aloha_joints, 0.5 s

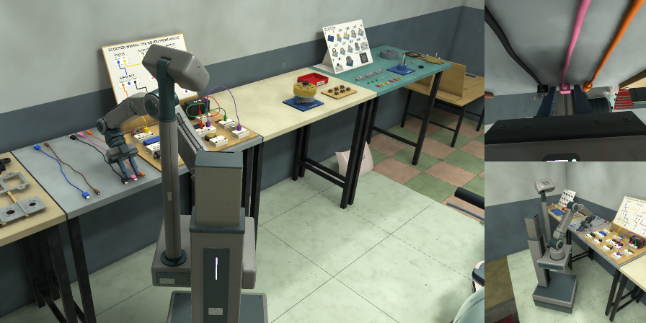R joints -60 34 -6 93 14 102 10, 234 344 868, -59 -49 -64, 64 -77 0, 30. Torso joints 348. Base. Camera -1247 -33 1808, 86 -2 -50, 0 -100 4
[-1.046, 0.599, -0.096, 1.619, 0.248, 1.787, 0.182, 0.27, 0.348, 0.000, 0.000, 0.000]

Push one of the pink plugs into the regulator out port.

[-1.046, 0.600, -0.096, 1.618, 0.248, 1.787, 0.183, 0.00, 0.348, 0.000, 0.000, 0.000]
